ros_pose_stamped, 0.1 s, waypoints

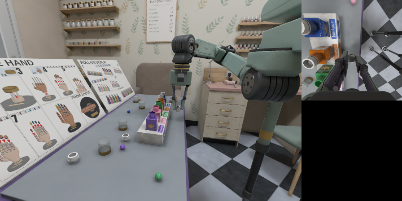R 501 -67 80, 1 0 -100, -100 0 -1, 20. Base. Camera 497 505 263, 21 -94 -28, -97 -22 1
pose: {position: {x: 0.5012, y: -0.0670, z: 0.0802}, orientation: {x: -0.709, y: 0.706, z: -0.001, w: 0.003}}
gripper: {position: 0.0203}
base: {forward: 0.0000, left: 0.0000, turn_left: 0.000}

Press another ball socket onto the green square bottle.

pose: {position: {x: 0.5354, y: -0.0444, z: 0.1445}, orientation: {x: -0.709, y: 0.705, z: 0.000, w: 0.002}}
gripper: {position: 0.0000}
base: {forward: 0.0001, left: 0.0003, turn_left: 0.000}
